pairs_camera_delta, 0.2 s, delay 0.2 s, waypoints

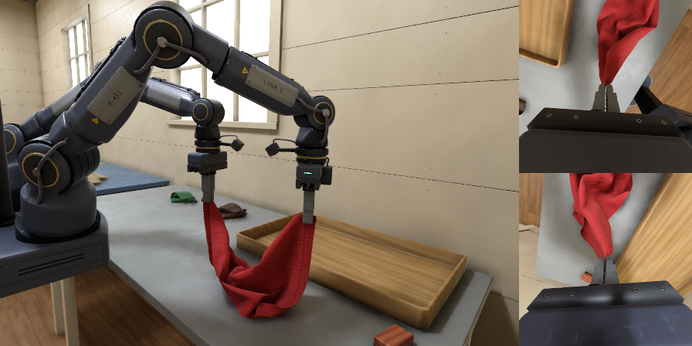R 107 96 668, -2 99 17, 26 -16 95, 3. L -137 64 817, -3 99 17, -48 13 -87, 2. Base. Camera 1208, 3 -99 -17

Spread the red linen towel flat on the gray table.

R: position x=-13 y=-85 z=-11 rotation rx=-0.4 ry=+16.3 rz=+3.0 grip=-3 | L: position x=-38 y=-98 z=+60 rotation rx=-0.2 ry=+8.4 rz=+1.5 grip=-2 | base forward=+0 left=+0 turn_left=+0.0
